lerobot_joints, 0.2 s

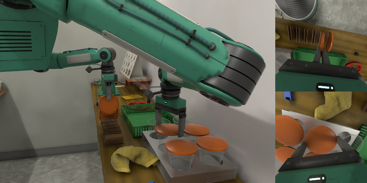R joints 59 29 -86 98 61 -82 62, 528 -85 127, 1 1 -100, -14 99 1, 102. L joints 20 51 -37 119 53 -98 29, 450 304 168, 1 0 -100, 28 96 0, 6. Torso joints 817. Base. Camera 45 -685 452, 49 84 -23, 87 -50 0
{"right_j1.pos": 58.6, "right_j2.pos": 28.7, "right_j3.pos": -85.5, "right_j4.pos": 97.8, "right_j5.pos": 60.6, "right_j6.pos": -82.4, "right_j7.pos": 61.6, "right_grip.pos": 93, "left_j1.pos": 20.0, "left_j2.pos": 51.1, "left_j3.pos": -36.8, "left_j4.pos": 118.7, "left_j5.pos": 52.7, "left_j6.pos": -97.5, "left_j7.pos": 28.7, "left_grip.pos": 5, "t1.pos": 817.3, "forward.pos": 0.0, "left.pos": 0.0, "turn_left.pos": 0.0}

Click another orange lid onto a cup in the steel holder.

{"right_j1.pos": 58.0, "right_j2.pos": 28.5, "right_j3.pos": -85.8, "right_j4.pos": 97.0, "right_j5.pos": 60.1, "right_j6.pos": -81.7, "right_j7.pos": 61.3, "right_grip.pos": 84, "left_j1.pos": 20.5, "left_j2.pos": 50.9, "left_j3.pos": -37.7, "left_j4.pos": 119.2, "left_j5.pos": 50.9, "left_j6.pos": -97.2, "left_j7.pos": 27.9, "left_grip.pos": 6, "t1.pos": 817.3, "forward.pos": 0.0, "left.pos": 0.0, "turn_left.pos": 0.0}
